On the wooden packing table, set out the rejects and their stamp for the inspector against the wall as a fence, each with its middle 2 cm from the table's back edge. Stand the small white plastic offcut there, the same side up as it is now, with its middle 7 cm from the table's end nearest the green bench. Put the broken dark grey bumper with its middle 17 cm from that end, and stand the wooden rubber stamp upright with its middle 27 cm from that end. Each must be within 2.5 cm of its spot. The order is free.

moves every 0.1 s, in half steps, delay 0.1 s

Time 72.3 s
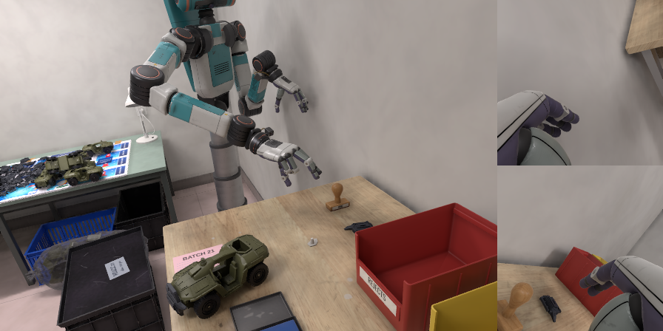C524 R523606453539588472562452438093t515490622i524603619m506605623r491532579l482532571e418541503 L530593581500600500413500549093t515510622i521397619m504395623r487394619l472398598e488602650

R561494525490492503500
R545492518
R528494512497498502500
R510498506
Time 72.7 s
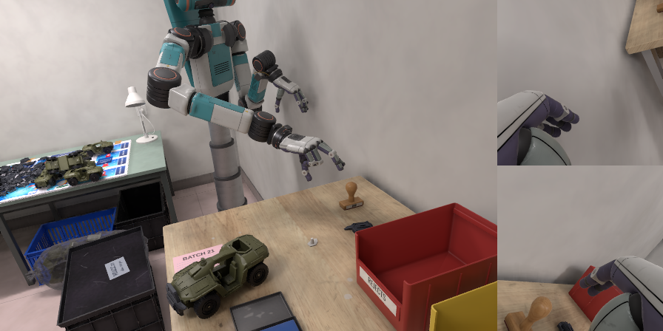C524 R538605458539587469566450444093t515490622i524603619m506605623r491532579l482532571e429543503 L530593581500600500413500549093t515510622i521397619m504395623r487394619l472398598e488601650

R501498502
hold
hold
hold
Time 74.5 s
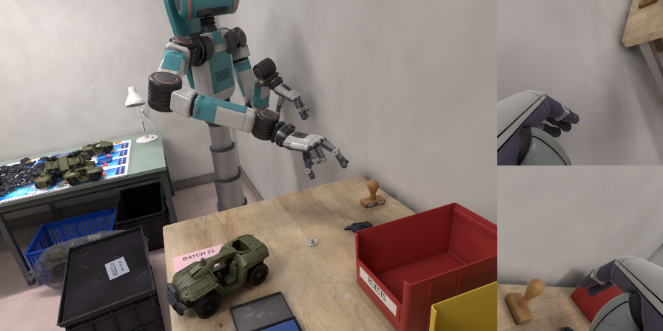C524 R539605459538587468567450445093t515490622i524603619m506605623r491532579l482532571e429546502 L529602582500600500413500549093t515510622i521397619m504395623r487394619l472398598e495609653

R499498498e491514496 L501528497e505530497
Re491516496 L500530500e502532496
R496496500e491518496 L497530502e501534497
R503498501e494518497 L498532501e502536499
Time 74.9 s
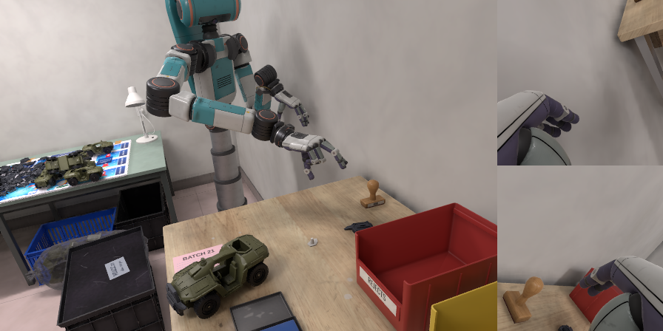C524 R538605458538587468567450445093t515490622i524603619m506605623r491532579l482532571e427549501 L529609581500600500413500549093t515510622i521397619m504395623r487394619l472398598e497615653

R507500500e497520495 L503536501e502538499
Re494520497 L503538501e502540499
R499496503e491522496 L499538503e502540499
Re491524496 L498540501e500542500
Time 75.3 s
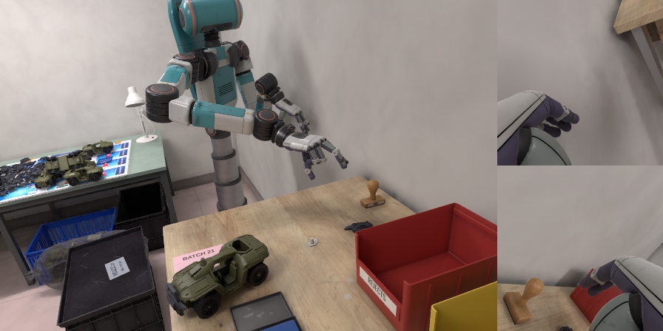C524 R539605459538587468567450445093t515490622i524603619m506605623r491532579l482532571e426554500 L530617581500600500413500549093t515510622i521397619m504395623r487394619l472398598e497624653

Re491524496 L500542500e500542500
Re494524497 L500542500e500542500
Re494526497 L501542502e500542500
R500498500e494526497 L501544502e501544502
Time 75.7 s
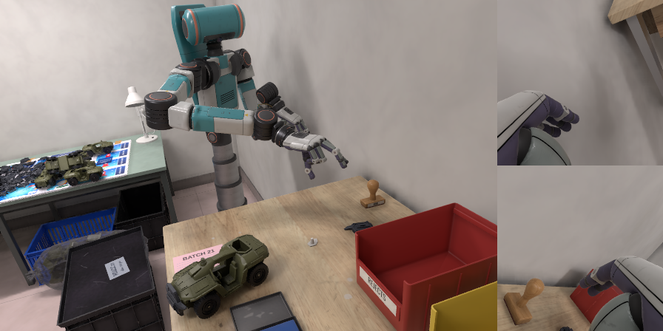C524 R539605459538587468567450445093t515490622i524603619m506605623r491532579l482532571e424559499 L530626581500600500413500549093t515510622i521397619m504395623r487394619l472398598e497633653

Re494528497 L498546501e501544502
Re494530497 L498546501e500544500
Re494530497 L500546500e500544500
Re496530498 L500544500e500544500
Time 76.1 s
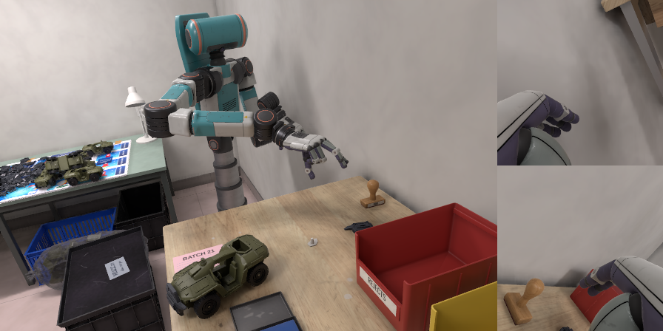C524 R539605459538587468567450445093t515490622i524603619m506605623r491532579l482532571e423565498 L530637581500600500413500549093t515510622i521397619m504395623r487394619l472398598e497643653

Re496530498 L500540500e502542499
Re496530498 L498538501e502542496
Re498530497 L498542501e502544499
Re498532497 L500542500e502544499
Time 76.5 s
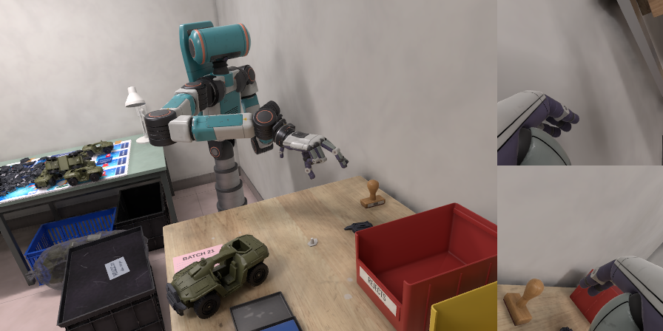C524 R539604459538587468567450445093t515490622i524603619m506605623r491532579l482532571e422572498 L530646581500600500413500549093t515510622i521397619m504395623r487394619l472398598e497652653

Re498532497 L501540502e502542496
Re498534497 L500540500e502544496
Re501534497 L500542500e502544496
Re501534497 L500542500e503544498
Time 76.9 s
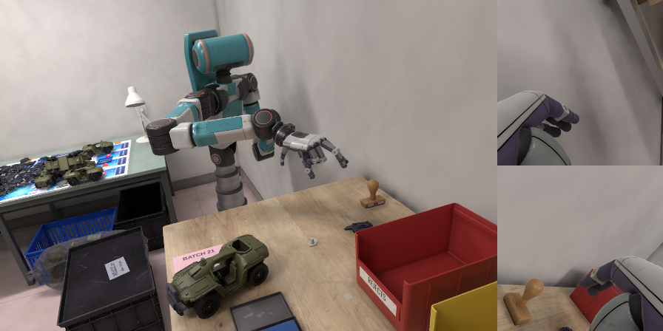C524 R539604459538587468567450445093t515490622i524603619m506605623r491532579l482532571e422581497 L530657581500600500413500549093t515510622i521397619m504395623r487394619l472398598e498665653

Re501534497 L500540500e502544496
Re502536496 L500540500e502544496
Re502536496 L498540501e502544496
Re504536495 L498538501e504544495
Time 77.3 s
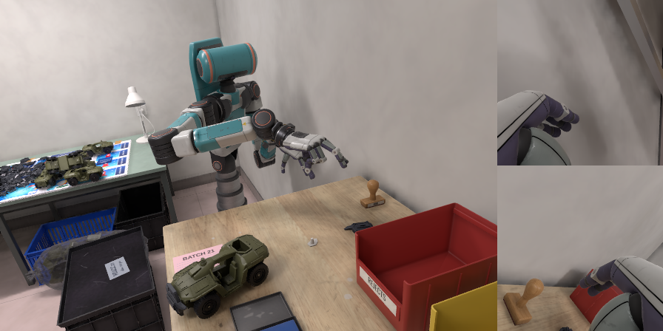C524 R539604459538587468567450445093t515490622i524603619m506605623r491532579l482532571e422587496 L530665581500600500413500549093t515510622i521397619m504395623r487394619l472398598e498672652

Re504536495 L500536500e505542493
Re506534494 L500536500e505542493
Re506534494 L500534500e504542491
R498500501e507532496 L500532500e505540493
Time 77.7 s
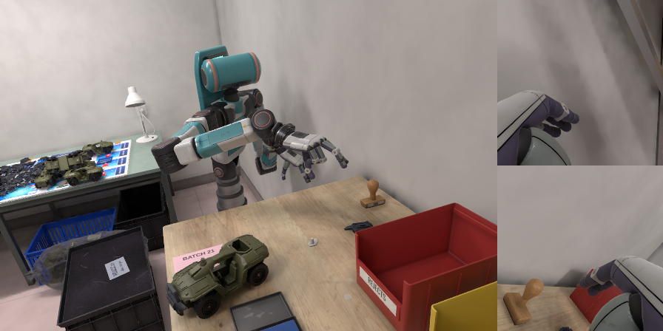C524 R539604459538587468567450445093t515490622i524603619m506605623r491532579l482532571e424595495 L530673581500600500413500549093t515510622i521397619m504395623r487394619l472398598e499682651

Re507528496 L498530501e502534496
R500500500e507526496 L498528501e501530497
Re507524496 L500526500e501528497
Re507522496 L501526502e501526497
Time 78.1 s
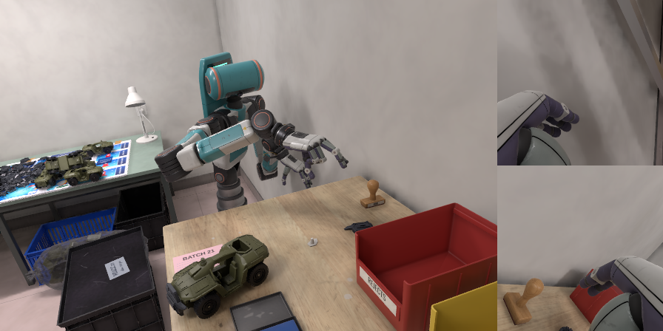C524 R539605459538587468567450445093t515490622i524603619m506605623r491532579l482532571e426601494 L530680581500600500413500549093t515510622i521397619m504395623r487394619l472398598e500690650

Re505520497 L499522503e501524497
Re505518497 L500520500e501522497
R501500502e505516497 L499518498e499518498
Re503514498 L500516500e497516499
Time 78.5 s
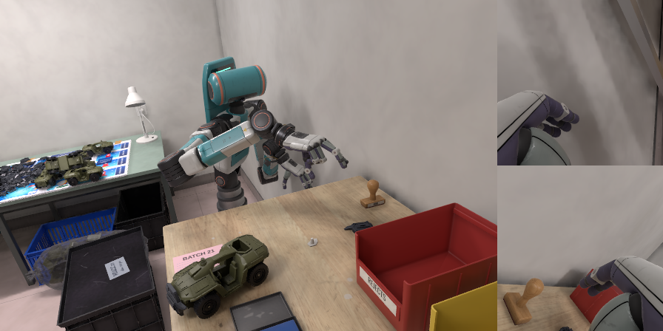C524 R539605459539587468567450445093t515490622i524603619m506605623r491532579l482532571e427605493 L530685581500600500413500549093t515510622i521397619m504395623r487394619l472398598e500696649

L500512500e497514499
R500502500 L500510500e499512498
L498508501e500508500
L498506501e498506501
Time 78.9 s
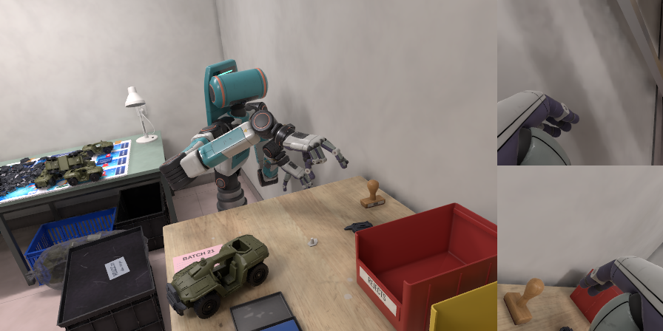C524 R539605459538587468567450445093t515490622i524603619m506605623r491532579l482532571e428608493 L530687581500600500413500549093t515510622i521397619m504395623r487394619l472398598e500699649

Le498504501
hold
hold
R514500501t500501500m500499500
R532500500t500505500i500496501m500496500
